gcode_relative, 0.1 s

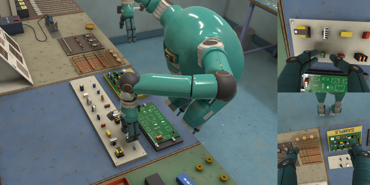R 362 -86 207, 0 0 -100, 0 100 0, 126, tips 0 -75 146, 12 74 147, -12 74 147. L 519 391 35, 0 4 -100, 10 -99 -4, 29, tips 0 24 145, 12 -22 147, -12 -23 147. Base. Camera 802 1104 834, -32 -72 -61, -93 37 5

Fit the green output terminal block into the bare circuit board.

T2 G91 G1 X-0.1 Y0.9 Z-2.3 A0.0 B0.0 C-1.0 S29.5
